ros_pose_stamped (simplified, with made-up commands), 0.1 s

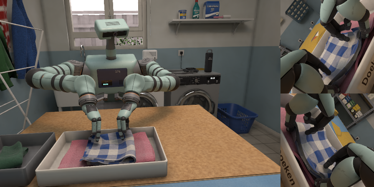R 694 -79 866, 15 -1 -99, 96 26 14, 14, tips 13 21 104, 13 59 105, 6 36 62. L 703 18 866, 15 -1 -99, -89 43 -15, 14, tips 13 -21 104, 12 -58 105, 6 -36 62. Base. Camera 1258 -21 1161, -95 17 -25, 18 98 -2
right_pose: {position: {x: 0.6937, y: -0.0794, z: 0.8662}, orientation: {x: 0.608, y: 0.790, z: 0.041, w: 0.065}}
right_gripper: {position: 0.0143}
right_thumb: {thumb_x: 0.0126, thumb_y: 0.0207, thumb_z: 0.1043}
right_index: {index_x: 0.0127, index_y: 0.0588, index_z: 0.1050}
right_middle: {middle_x: 0.0056, middle_y: 0.0364, middle_z: 0.0621}
left_pose: {position: {x: 0.7032, y: 0.0178, z: 0.8662}, orientation: {x: -0.534, y: 0.842, z: -0.047, w: 0.062}}
left_gripper: {position: 0.0140}
left_thumb: {thumb_x: 0.0127, thumb_y: -0.0206, thumb_z: 0.1040}
left_index: {index_x: 0.0125, index_y: -0.0581, index_z: 0.1049}
left_middle: {middle_x: 0.0056, middle_y: -0.0364, middle_z: 0.0620}
base: {forward: 0.0000, left: 0.0000, turn_left: 0.000}

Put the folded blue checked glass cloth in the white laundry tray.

right_pose: {position: {x: 0.6951, y: -0.0796, z: 0.8785}, orientation: {x: 0.609, y: 0.790, z: 0.041, w: 0.065}}
right_thumb: {thumb_x: 0.0126, thumb_y: 0.0196, thumb_z: 0.1043}
right_index: {index_x: 0.0123, index_y: 0.0585, index_z: 0.1051}
right_middle: {middle_x: 0.0055, middle_y: 0.0362, middle_z: 0.0625}
left_pose: {position: {x: 0.7047, y: 0.0176, z: 0.8784}, orientation: {x: -0.534, y: 0.842, z: -0.048, w: 0.062}}
left_gripper: {position: 0.0138}
left_thumb: {thumb_x: 0.0128, thumb_y: -0.0198, thumb_z: 0.1037}
left_index: {index_x: 0.0123, index_y: -0.0578, index_z: 0.1049}
left_middle: {middle_x: 0.0056, middle_y: -0.0363, middle_z: 0.0619}
base: {forward: 0.0000, left: -0.0002, turn_left: 0.000}
